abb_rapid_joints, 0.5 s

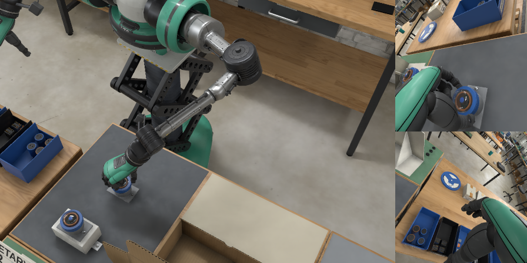R joints 117 11 -67 73 -113 102 -124, 560 15 1218, 0 0 -100, 100 0 0, 96, tips 15 -12 123, 21 106 124, 4 106 125, -13 107 122, -28 104 102. L joints -37 109 33 96 122 -43 -35, 532 353 928, 0 2 -100, -76 65 1, 34, tips 16 -13 124, 16 -80 125, 6 -44 63, -10 -41 57, -22 -41 52. Torso joints 224. Base. Camera 913 952 2017, -48 -39 -78, -63 78 0
T_ROB_R: MoveAbsJ [117.2,11.3,-67.3,73.0,-113.2,101.9,-124.4], vmax, fine, tool0;
T_ROB_R: g_MoveTo 96.0;
T_ROB_R: Set_thumb [15.0,-12.0,123.1];
T_ROB_R: Set_index [21.1,105.6,124.2];
T_ROB_R: Set_middle [3.9,106.3,125.3];
T_ROB_R: Set_ring [-12.5,106.7,121.6];
T_ROB_R: Set_little [-28.1,104.3,102.2];
T_ROB_L: MoveAbsJ [-36.5,108.7,33.2,96.2,121.6,-42.9,-34.6], vmax, fine, tool0;
T_ROB_L: g_MoveTo 34.3;
T_ROB_L: Set_thumb [15.9,-12.6,124.5];
T_ROB_L: Set_index [15.7,-79.9,125.4];
T_ROB_L: Set_middle [6.0,-44.1,63.3];
T_ROB_L: Set_ring [-9.9,-41.0,57.3];
T_ROB_L: Set_little [-21.6,-41.2,51.7];
Set_torso [223.9];
Set_base [0.0,0.0,0.0];

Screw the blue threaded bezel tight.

T_ROB_R: MoveAbsJ [117.2,11.2,-67.3,72.9,-113.2,101.9,-124.4], vmax, fine, tool0;
T_ROB_L: MoveAbsJ [-60.4,125.3,51.2,64.3,147.8,-81.9,-106.2], vmax, fine, tool0;
T_ROB_L: g_MoveTo 19.2;
T_ROB_L: Set_thumb [14.7,-30.5,122.4];
T_ROB_L: Set_index [17.1,-61.2,122.6];
T_ROB_L: Set_middle [6.0,-44.0,63.2];
T_ROB_L: Set_ring [-10.5,-41.4,56.9];
T_ROB_L: Set_little [-21.3,-41.2,51.6];
Set_base [0.1,0.0,0.0];
